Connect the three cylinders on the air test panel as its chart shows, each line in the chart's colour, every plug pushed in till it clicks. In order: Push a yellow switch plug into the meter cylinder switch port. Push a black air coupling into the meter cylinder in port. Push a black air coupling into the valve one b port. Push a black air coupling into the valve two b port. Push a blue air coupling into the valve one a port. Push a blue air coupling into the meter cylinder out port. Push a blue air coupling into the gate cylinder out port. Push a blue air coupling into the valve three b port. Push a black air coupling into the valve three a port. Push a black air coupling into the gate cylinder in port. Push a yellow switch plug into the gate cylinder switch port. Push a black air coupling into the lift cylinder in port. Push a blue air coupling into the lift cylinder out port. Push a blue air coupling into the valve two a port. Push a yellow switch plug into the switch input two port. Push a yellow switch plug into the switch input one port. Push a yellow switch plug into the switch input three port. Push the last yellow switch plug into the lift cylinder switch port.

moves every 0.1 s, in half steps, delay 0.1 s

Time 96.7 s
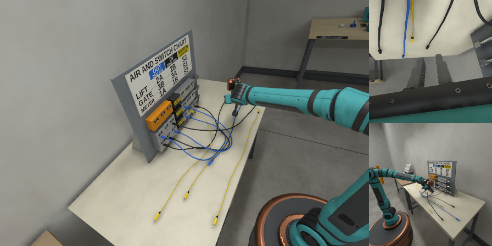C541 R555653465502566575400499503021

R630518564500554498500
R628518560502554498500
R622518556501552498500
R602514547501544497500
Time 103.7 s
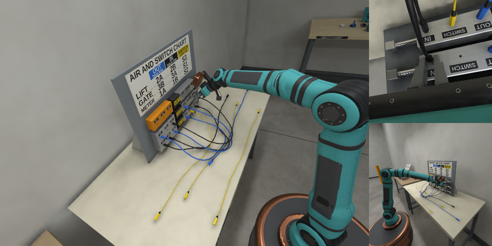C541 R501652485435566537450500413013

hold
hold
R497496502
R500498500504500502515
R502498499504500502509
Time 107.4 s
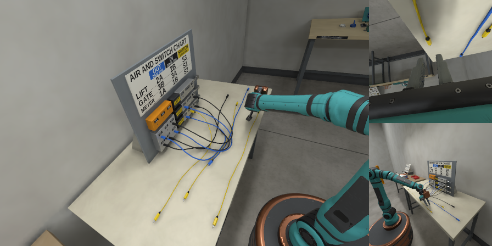C541 R595671465538566565414500551022

R526540540
R521538532
R514532520502500499500
R507526508
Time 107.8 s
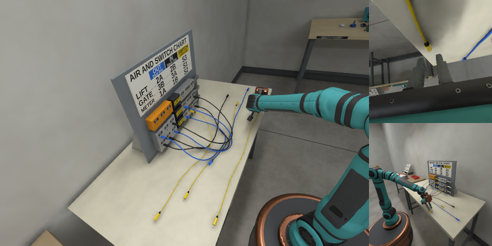C541 R599679473538566565414500551022

R504522502
R503518501
R503518501
R502512499
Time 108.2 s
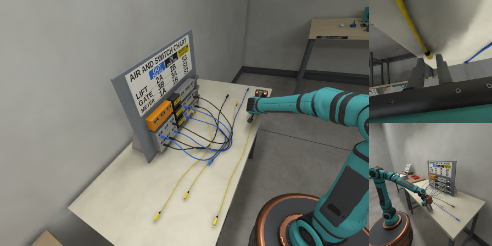C541 R600684474538566565414500551022

hold
hold
R501498497500500500478
hold
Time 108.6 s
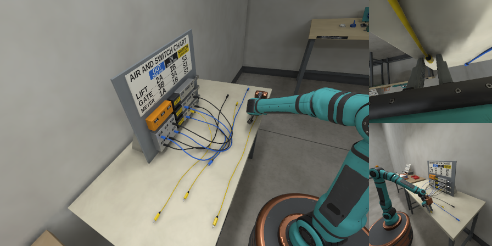C541 R600685474538565565414500551022

hold
hold
R502496499
R499476498500498500500
R492450498500494500500
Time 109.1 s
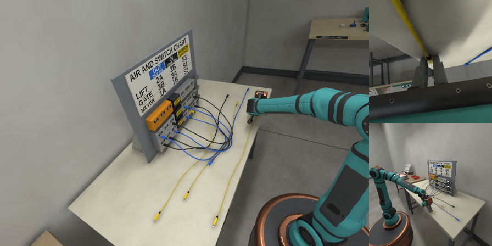C541 R600685474538565565414500551011

R467422496500484500500
R440412495500470500500
R410418493500456500500
R392436491501446502500
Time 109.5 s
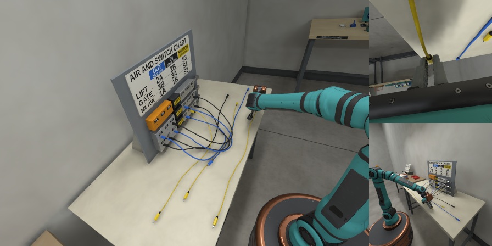C541 R594674474532566568409501542011

R381446490501440502500
R376450489501438502500
R378448487500438502500
R379450488500440502500
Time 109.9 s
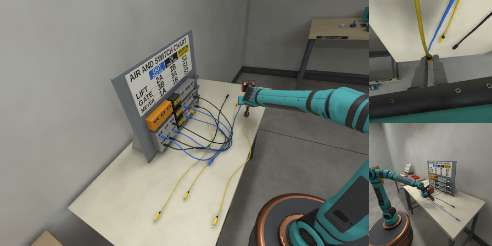C541 R573663473507566575400501508011

R384452486500442502500
R387456485500444502500
R391458486502444502500
R390464484501444502500
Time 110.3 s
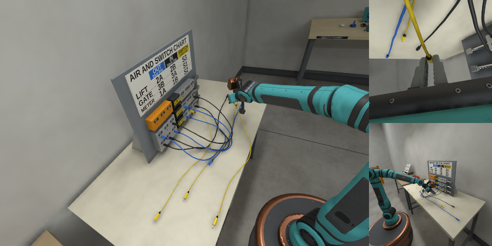C541 R552655470479566572404501472011

R388470484501444503500
R384476482499442502500
R380484481499440502500
R377494481499438502500
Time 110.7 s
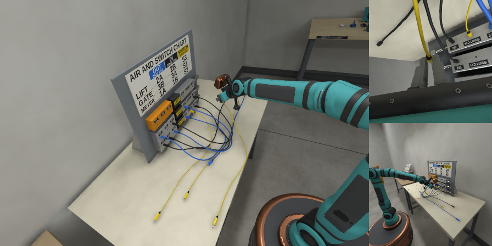C541 R531649468456566561420501440011

R381502489500446503500
R387508503500458503500
R402510517500472503500
R419512523
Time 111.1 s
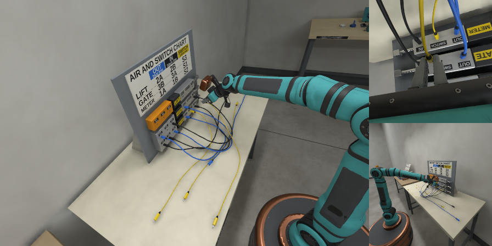C541 R509650466438566543444501417011

R447508521
R474504511
hold
hold
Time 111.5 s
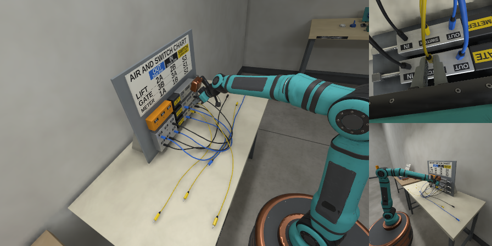C541 R497652470435566538450500414011

R501498497500498500500
hold
hold
hold
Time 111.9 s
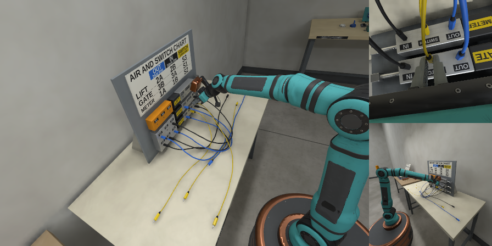C541 R497652470435566538450500413011

hold
hold
R502494496
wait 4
R497498499
R494498501
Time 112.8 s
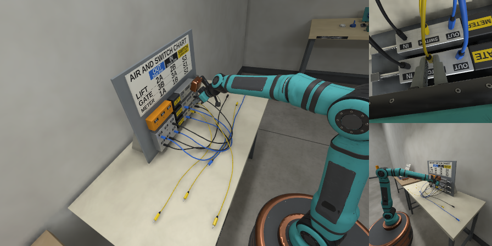C541 R497651470435566538450500413011

R490496503
R489496504
R490496503
R490496503
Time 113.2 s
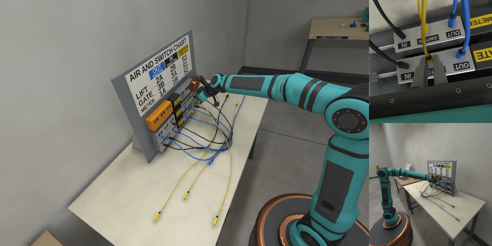C541 R495652471435566538450500413011

R491496505
R490496506
R488496507
R487496505
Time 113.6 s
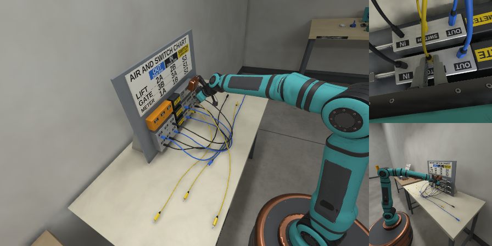C541 R494652472435566537450500413011

R487496505
R485496506
hold
hold
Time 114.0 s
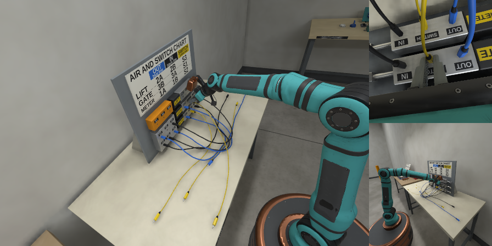C541 R492652473435567537450500413011

R498496501
R502496499502500503515
R502496496501502502510
hold
R504494495501500502500
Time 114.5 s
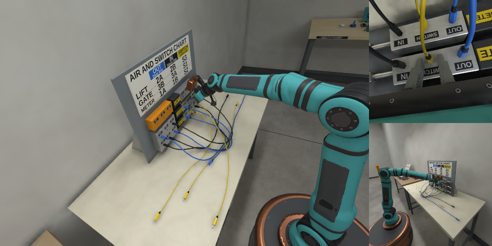C541 R492652473435566538450500413026

R503496498
hold
hold
hold
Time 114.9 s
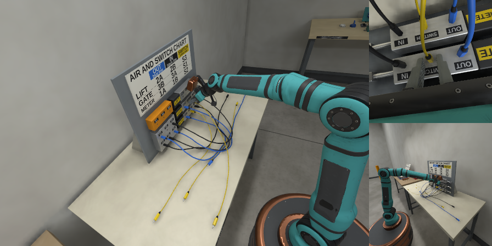C541 R492651473435566538450500413021

R504494495
R518480487
R537464481500502500500
R566448483500512500500
R588444495500526500500
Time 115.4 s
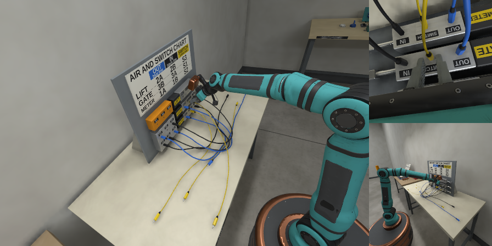C541 R495649471435566538450500414021

R592466524500542500500
R584492552499554498500
R572514568500558497500
R566516570501558499500
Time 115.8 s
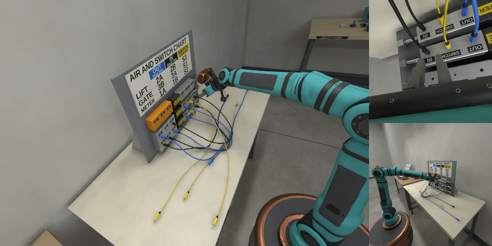C541 R511643475445566551431499427021

R567516567503558500500
R568516567503558500500
R569516567501560498500
R571518570501562498500
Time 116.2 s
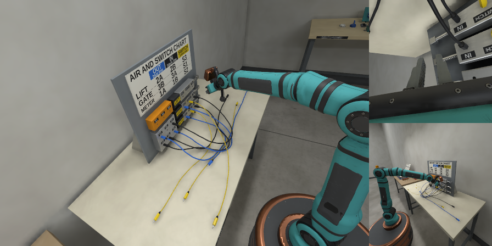C541 R523646488467566568410500457021

R574516570503564499500
R574518571502564499500
R576520569502564498500
R574524568502564498500
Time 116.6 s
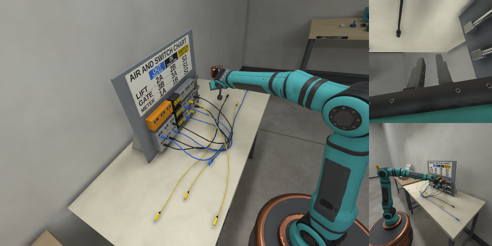C541 R537650501496566575400500495021

R571546561502560498500
R560576554502552500500
R549590541500542500500
R538582532499532498500
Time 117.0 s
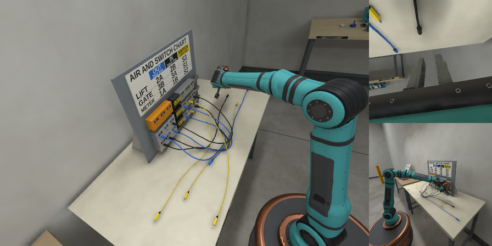C541 R550659513523566571405500531021

R525554518501522497500
hold
hold
hold
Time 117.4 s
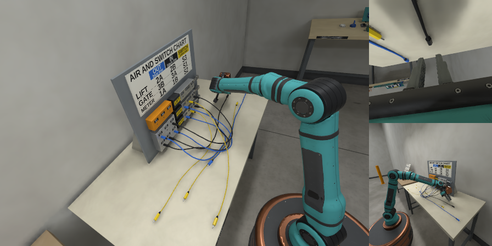C541 R555671517535566567411500546021

hold
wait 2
R509510513
R515524528
R522538543
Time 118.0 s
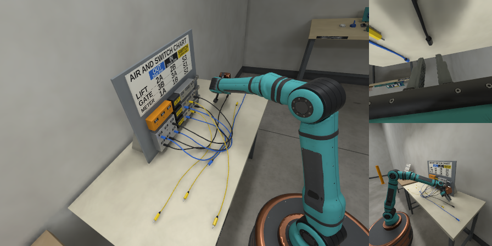C541 R555671518535565567411500546021

R522540543
R519536533
R513530520
R506522508
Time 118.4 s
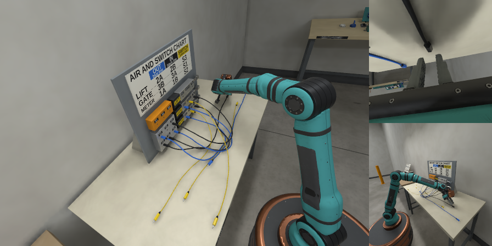C541 R559679526535566567411501546021

R504520503
R503520501
R503518501
R502510499
